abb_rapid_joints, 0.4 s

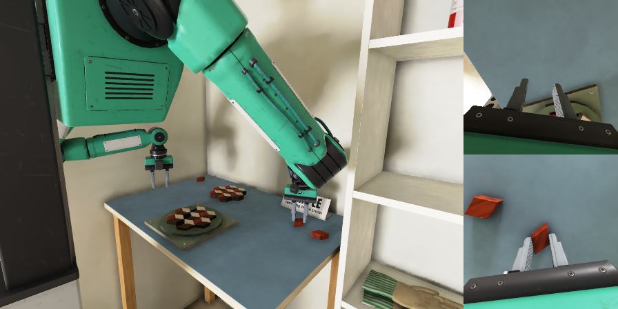R joints 45 11 -65 58 -134 77 10, 635 -81 29, 0 1 -100, -53 85 0, 28. L joints -27 28 7 125 28 -97 78, 299 383 102, 0 0 -100, 92 -38 0, 42. Torso joints 898. Camera -94 -607 452, 60 77 -21, 79 -62 0
T_ROB_R: MoveAbsJ [44.9,11.4,-65.0,58.2,-134.3,76.8,9.6], vmax, fine, tool0;
T_ROB_R: g_MoveTo 27.8;
T_ROB_L: MoveAbsJ [-26.6,28.0,6.6,124.6,27.9,-96.7,78.3], vmax, fine, tool0;
T_ROB_L: g_MoveTo 41.8;
Set_torso [897.6];

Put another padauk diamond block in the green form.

T_ROB_R: MoveAbsJ [45.4,13.1,-65.6,64.9,-133.7,80.6,10.4], vmax, fine, tool0;
T_ROB_R: g_MoveTo 0.0;
T_ROB_L: MoveAbsJ [-21.7,30.3,6.2,119.2,30.4,-96.4,74.4], vmax, fine, tool0;
